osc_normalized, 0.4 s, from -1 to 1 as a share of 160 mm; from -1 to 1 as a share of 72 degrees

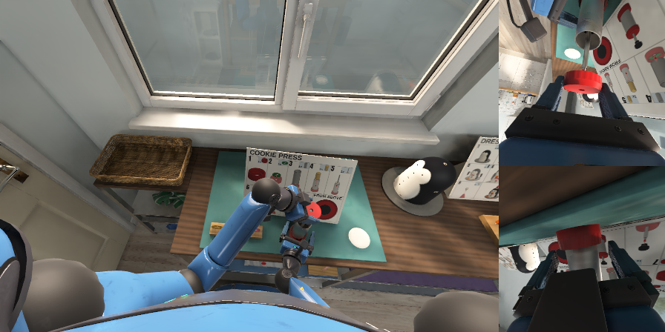R 389 -178 55, 87 -32 -38, 34 94 0, 94. L 389 -175 254, 13 -70 -71, 98 18 1, 64. Base. Camera 103 5 882, 58 4 -81, 7 -100 0

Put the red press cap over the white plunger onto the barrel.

[0.005, -0.001, -0.144, 0.000, -0.004, 0.000, -1.00, 0.000, 0.000, 0.000, 0.000, 0.000, 0.000, -0.16, 0.000, 0.000, 0.000]
